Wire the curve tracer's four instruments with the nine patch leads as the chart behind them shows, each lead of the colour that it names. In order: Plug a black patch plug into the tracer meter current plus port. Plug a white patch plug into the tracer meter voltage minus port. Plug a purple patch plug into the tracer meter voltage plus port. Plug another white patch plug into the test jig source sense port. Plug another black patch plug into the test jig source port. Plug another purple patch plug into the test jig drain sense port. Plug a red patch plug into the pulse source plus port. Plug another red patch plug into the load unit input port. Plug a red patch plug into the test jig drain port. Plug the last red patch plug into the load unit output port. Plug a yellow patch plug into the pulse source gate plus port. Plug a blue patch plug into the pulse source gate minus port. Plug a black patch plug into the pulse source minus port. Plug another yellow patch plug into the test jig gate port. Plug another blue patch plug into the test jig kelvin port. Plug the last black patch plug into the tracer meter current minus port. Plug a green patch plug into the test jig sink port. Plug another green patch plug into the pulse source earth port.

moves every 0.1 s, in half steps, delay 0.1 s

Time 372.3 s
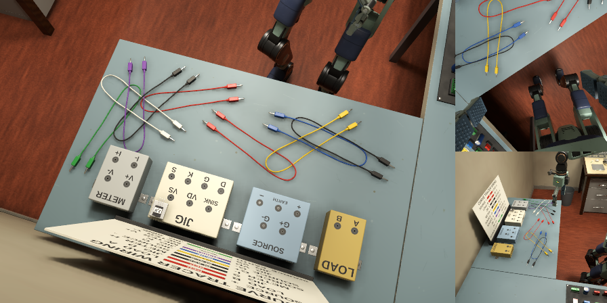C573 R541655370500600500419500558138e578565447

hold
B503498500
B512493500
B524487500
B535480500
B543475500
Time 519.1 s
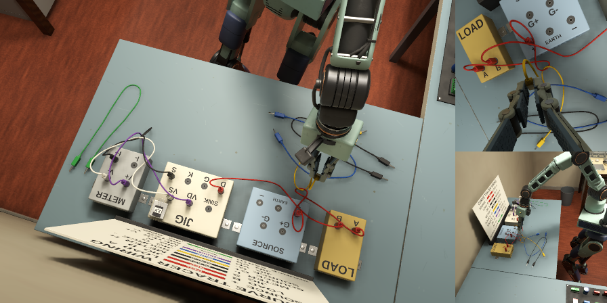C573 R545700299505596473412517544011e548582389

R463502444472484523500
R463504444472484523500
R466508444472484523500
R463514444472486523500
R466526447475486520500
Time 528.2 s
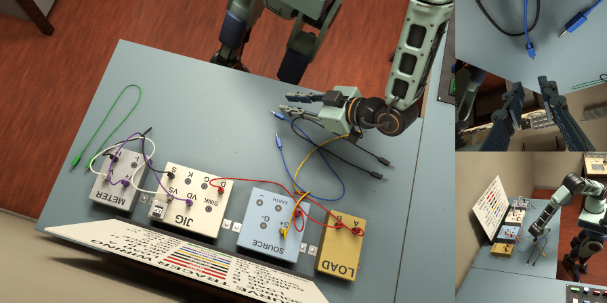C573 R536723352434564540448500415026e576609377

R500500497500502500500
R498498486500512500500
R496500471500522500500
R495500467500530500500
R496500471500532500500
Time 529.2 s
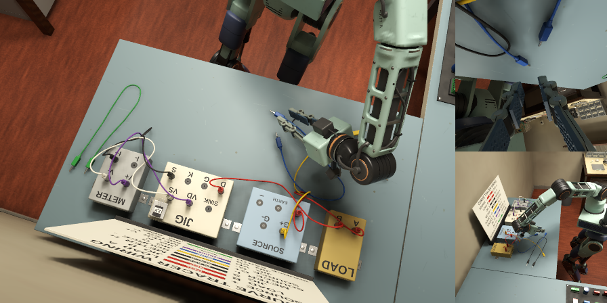C573 R535723340457564564417500444026e565622364

R496500474499534499500
R497500473500532500500
R499502472500532500500
R496502466500526500500
R494502463500518500500
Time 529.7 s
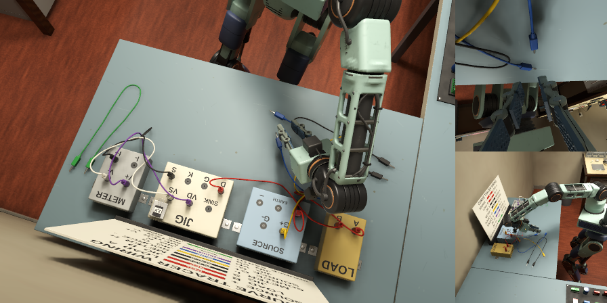C573 R535722332479564573404500472026e553632357

R497500476500510500500
hold
hold
hold
R493524498
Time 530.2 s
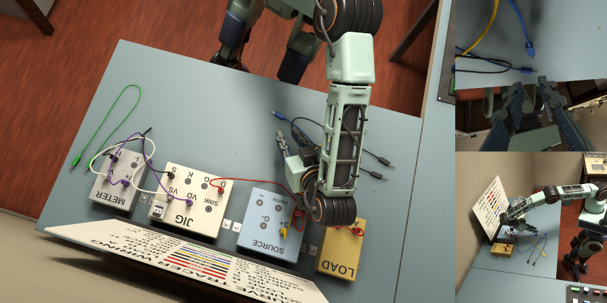C573 R534722328483564575402500478026e548639354

R485548495
R483558496
R490554498
R496544501
R499534499
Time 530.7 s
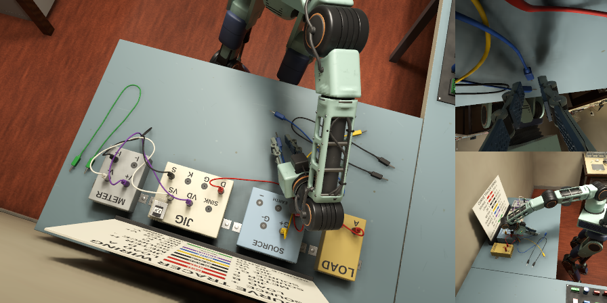C573 R531734327483564575402500478026e545648353

R500518500
R500506500
hold
hold
R500504500499500499490
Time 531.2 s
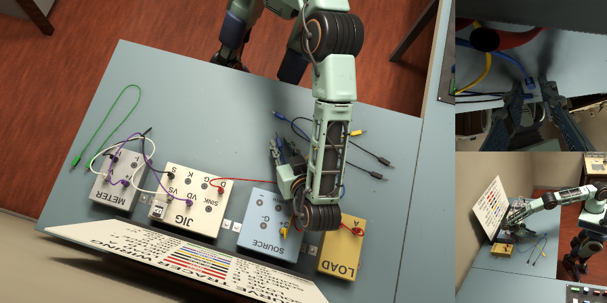C573 R531737327483564575402500478026e545652353

R500504500499500499490
R501504501500500500490
R504504502500500500483
hold
hold
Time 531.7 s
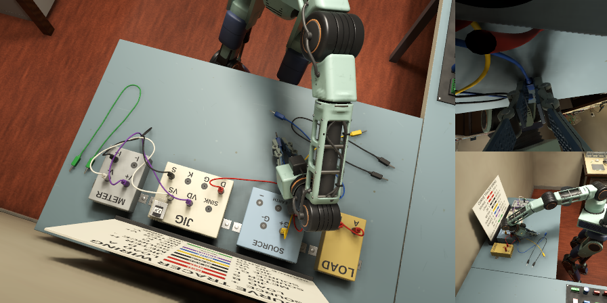C573 R531737327483564575402500478012e545652353

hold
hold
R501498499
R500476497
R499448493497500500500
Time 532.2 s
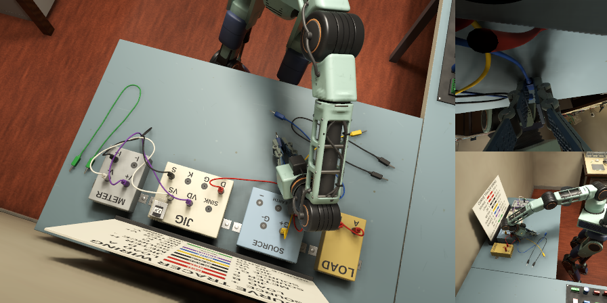C573 R531737327483564575402500478011e545652353

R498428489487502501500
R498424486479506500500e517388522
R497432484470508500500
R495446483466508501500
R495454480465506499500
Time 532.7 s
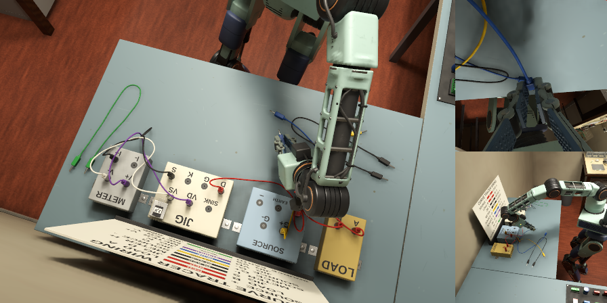C573 R530719324487577562402497483012e548628357

R494454478463506501500
R493456474463508501500
R493460468465508499500
R492464464465508499500
R491466463466508501500
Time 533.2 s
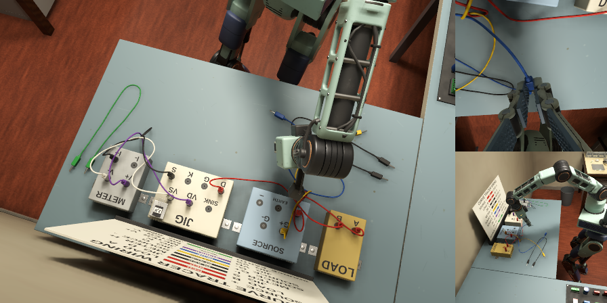C573 R528708317490594534401493492011e549603369

R490470458463508501500
R490478456463508501500
R487482453465508499500
R487486453465508499500
R487492450463508501500
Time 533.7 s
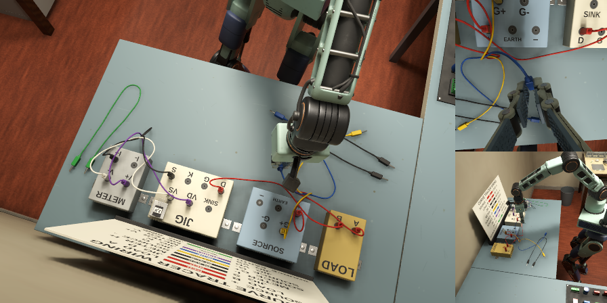C573 R525701305492600501400492502011e547591378

R489494448463508501500e505482520
R487496450463506501500
R486500451463506501500
R487504450463508501500
R487506450465508499500
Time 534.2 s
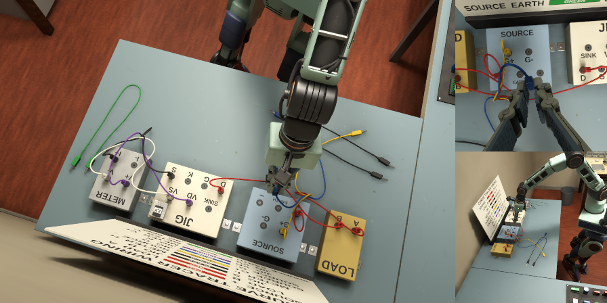C573 R522700291490594468401494512011e547586383

R487512453465508499500
R487518455463508501500
R489534461466508501500
R492548467472506498500
R495550480482502498500
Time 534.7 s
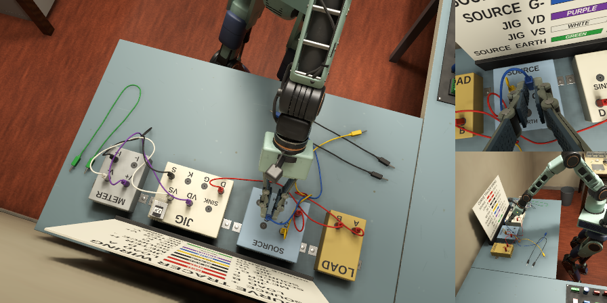C573 R519706279486580441402499521011e542587381

R497544494492500500500
R501526501
R503510500
hold
hold
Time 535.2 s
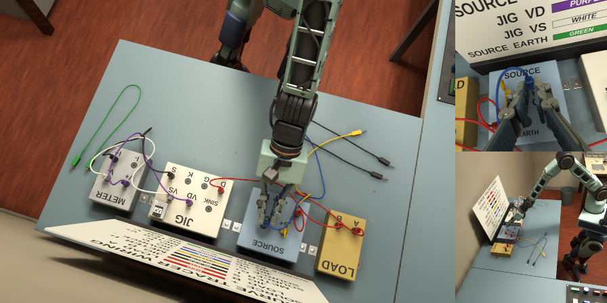C573 R518714277486576436402500521011e535592375

R500492503491500502500
R501486504481500503500
R501492507474500504500
R501506504473500506500
R503516503476500506500
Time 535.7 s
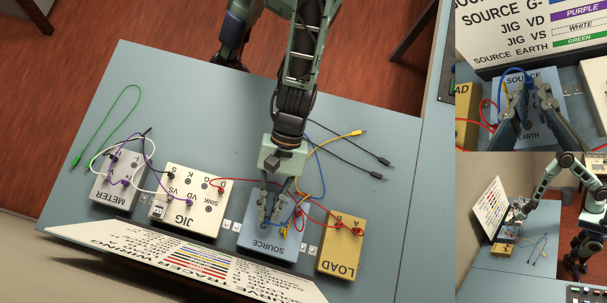C573 R518712279484566426402500522011e532591376

R503518503478500506500
R501510501486500502500
hold
R499500501
hold
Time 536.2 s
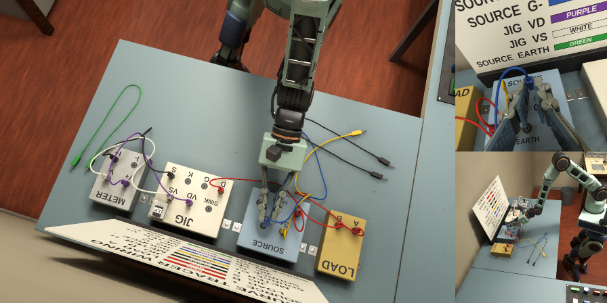C573 R519715279482555418402501522011e530596371

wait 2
R499510499503500500500
R497520500506500500500
R497526500507500499500
R500526500507500499500
R500524500
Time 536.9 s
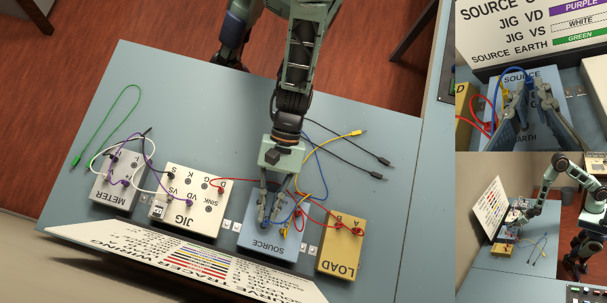C573 R518718279482558420402500522011e530598370

R500520500
R500518500
hold
hold
R500504500
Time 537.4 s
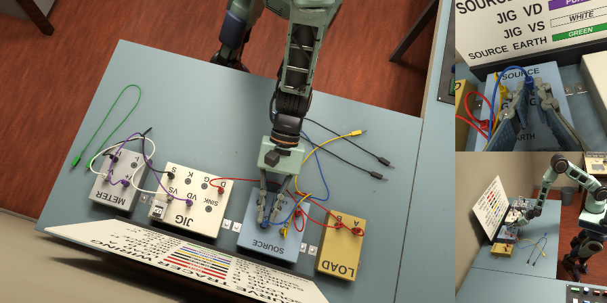C573 R518720279482558420402500522011e530600369

R500494500
R499486499
R499490499
R499504499
R501512499
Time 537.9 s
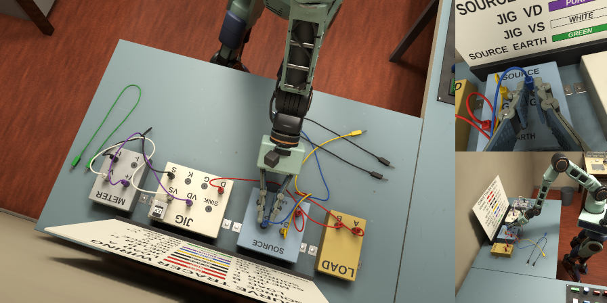C573 R518719279483560422402500522011e530598370

R501516501
R501518501
hold
R501518499
hold
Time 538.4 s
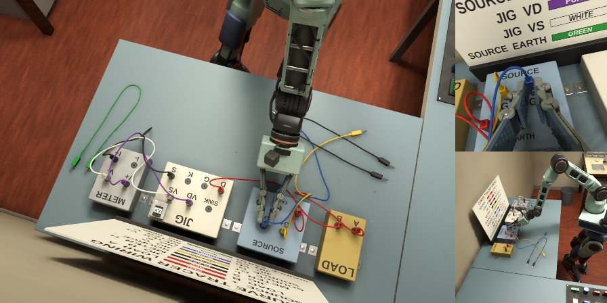C573 R518721279482558421402500522011e530600369

hold
R499506499500500500510
hold
hold
hold
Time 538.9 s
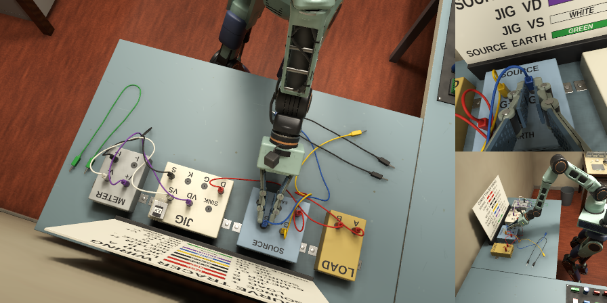C573 R518722279482559421402500522011e530600368

hold
hold
R500500500
hold
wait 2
R499494496
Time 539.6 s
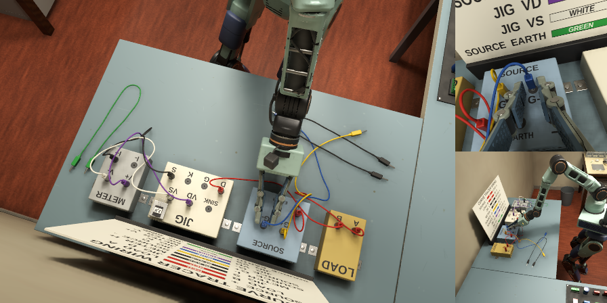C573 R518722279482559421402500522021e530601368

R498490491500500500479
R499492493
hold
hold
hold
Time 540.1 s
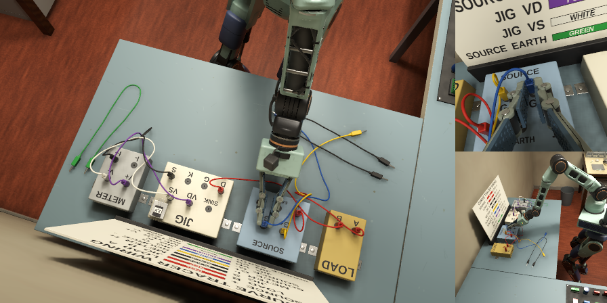C573 R518721278482559421402500522011e530600369

hold
hold
hold
R500510500
R500520500
R500530500503500500500
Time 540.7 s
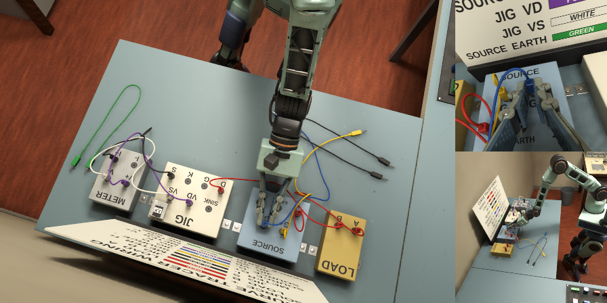C573 R518721278482558421402500522011e530600368

R500534497504500499500
R500536497506500497500
R499540499
R500536500
R500532500
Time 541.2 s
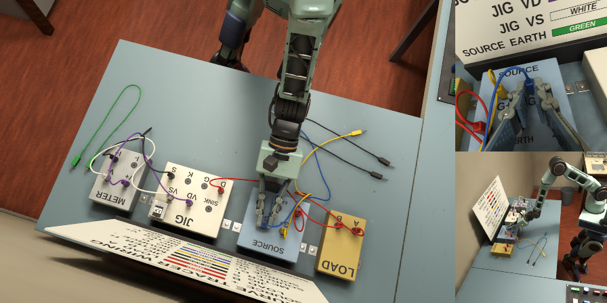C573 R518724277482558421402500522011e529603366

hold
hold
R500520500
R501508501504500499500
R501500501503500500500
R500494503
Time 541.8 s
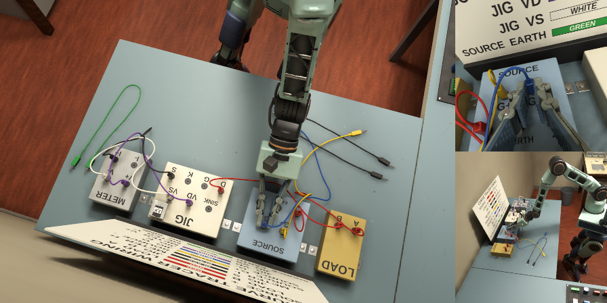C573 R518724277482559421403500522011e530603367

R500494503500498500500
R500496503
hold
hold
R501496501500500500515
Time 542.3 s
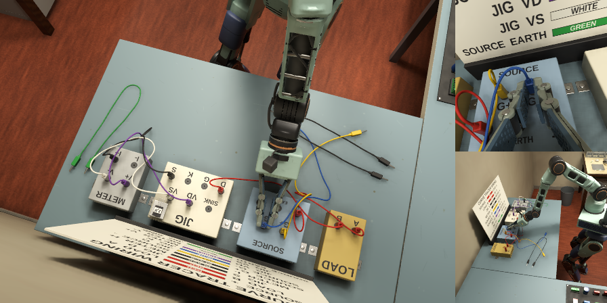C573 R518724277483559421402500521011e529602367

hold
hold
hold
R502490514
R508472539
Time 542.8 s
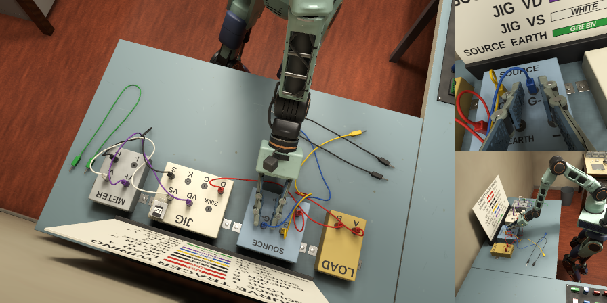C573 R518723278483559421402500521026e529602367

R518460553503504495500
R528462553507512483500
R533472543510518475500
R531482531513520472500
R530486524513520472500
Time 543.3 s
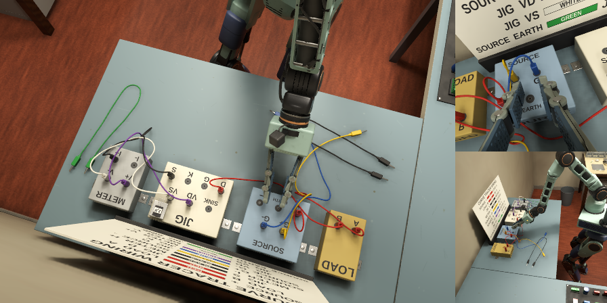C573 R524715290484565426406512531026e531590377

R530490519512520471500
R532492517513520470500
R533492516514520471500
R536492513513520472500
R536494513512520471500
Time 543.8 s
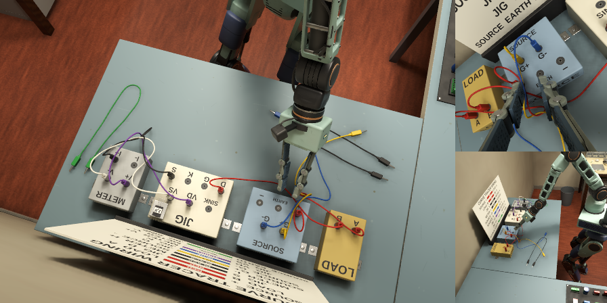C573 R533712296490577437419531550026e532584384

R535496512512520471500
R533498510512520471500
R538498509513520472500
R536496508513520472500
R539496508512520471500
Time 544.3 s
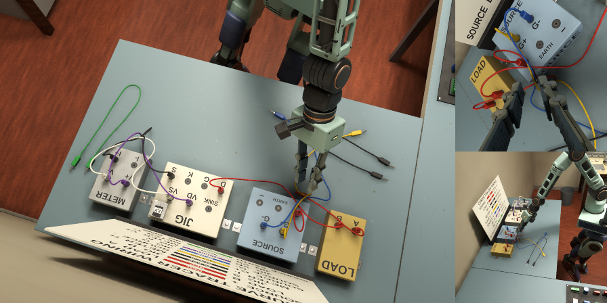C573 R543711298502585447441543568026e537581387

R536500508512520471500
R535500506512520471500
R538500506513520472500
R538500506513520472500
R539502505512520471500
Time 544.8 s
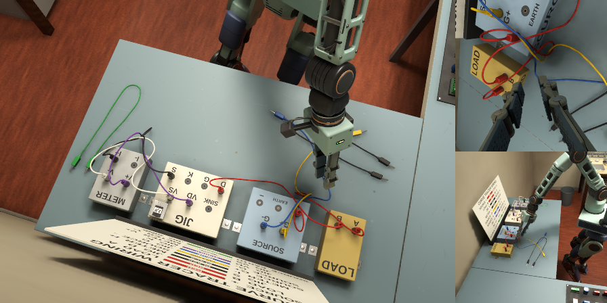C573 R553710300516588456468547582026e542582387

R538502506512520471500
R535502506512518471500
R538502506512518471500e493506490
R538502506512520471500
R541504507512520471500
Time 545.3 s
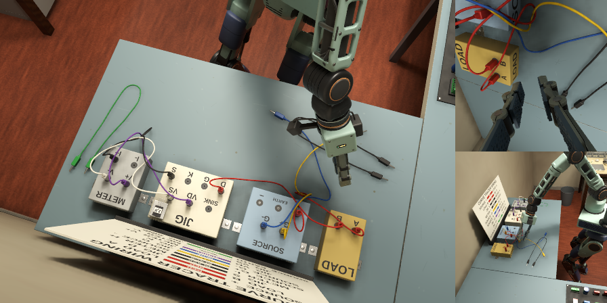C573 R563711302532586461496542591026e541583385

R535504506512520471500
R536506508512520471500
R536506508512520471500
R538506506512520471500
R536508508512520471500
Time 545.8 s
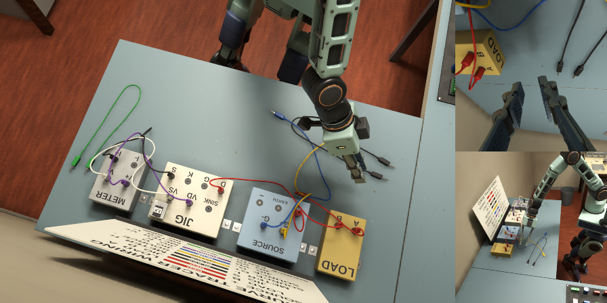C573 R574712304548580463524529593026e537586382

R536512508512520471500
R535512509512520471500
R536516511513520472500
R539520511512518471500
R540528512508516476500
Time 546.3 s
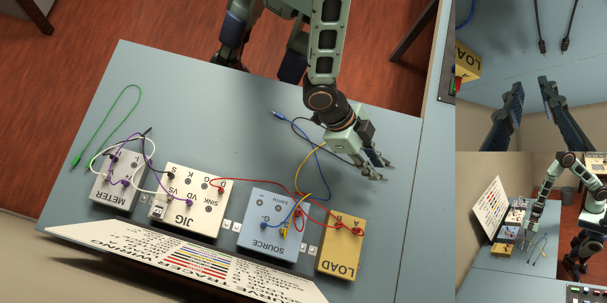C573 R584716306561569461546509588026e534591376

R540538515507510483500
R530532513503506492500
R514516506
hold
hold
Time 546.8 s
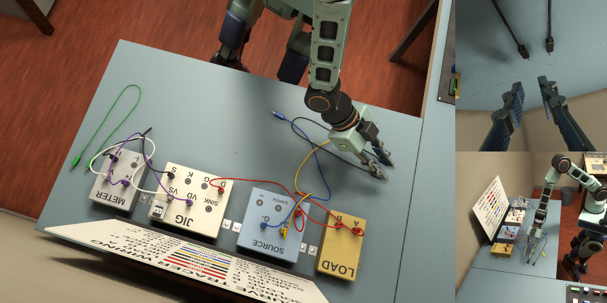C573 R591722309565564459553500585026e535598370

hold
R499522499500490500500
R499546499500484500500e497544470
R499558499500484500500
R501552501500486500500
R497542500499492501500
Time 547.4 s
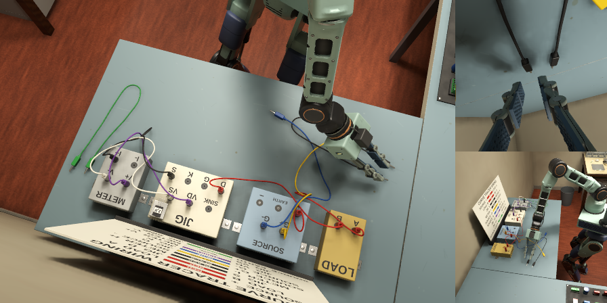C573 R591730309568564465545500589026e534605365

R497534500
R500518500
hold
R501504501500500500500
hold
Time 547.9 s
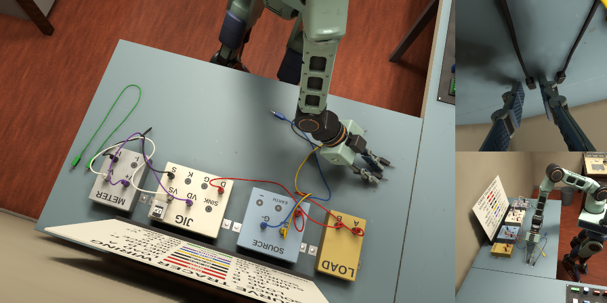C573 R591737309570564467542501591026e534611362

R501504501500500500474
hold
hold
hold
hold
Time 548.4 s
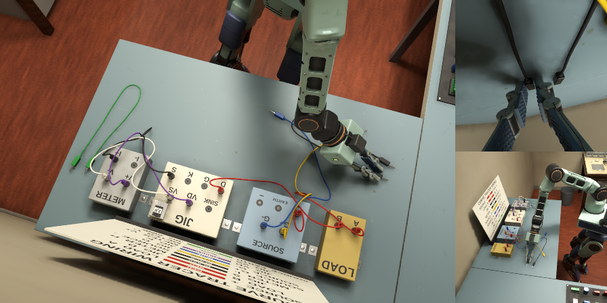C573 R591737309570563467542501591011e534611362

hold
R497498497
R493474495
R489446497500500503500
R483426496497492508500
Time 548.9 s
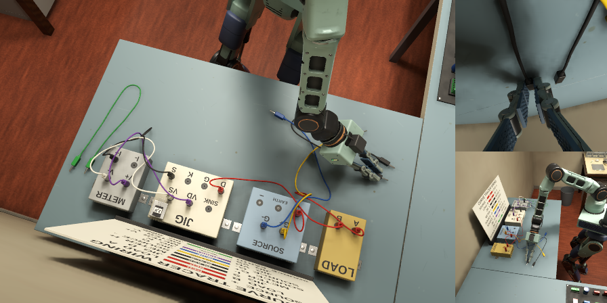C573 R590735308570564467542501591011e533610363

R479420495493484517500
R478432496490480522500
R479446495487478525500
R476458494487478528500
R472462493487478528500
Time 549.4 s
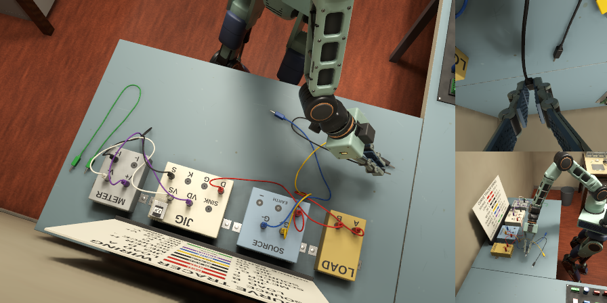C573 R585717308563572471528514595011e535593374

R469464493487476528500
R466466492487476528500
R465468491489478526500
R462472491489478526500
R459476491487476528500
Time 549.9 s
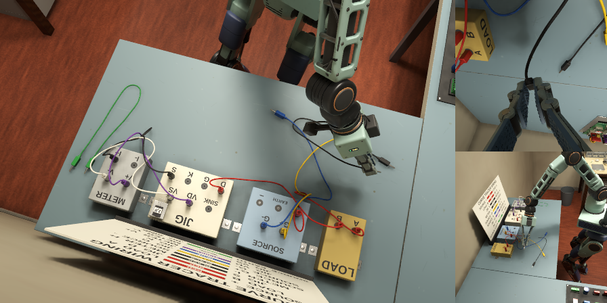C573 R576707306549583473502529596011e540585383

R457480491486476526500
R455482489486478526500
R454486490487478528500
R452490489487478528500
R452492489487476528500
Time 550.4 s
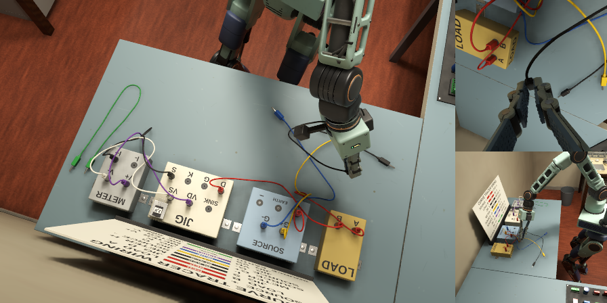C573 R564702303533590471473538588011e543581389

R451494487487476528500
R452496489487478528500
R452498489487478528500
R451498490487478528500
R451498490487478528500
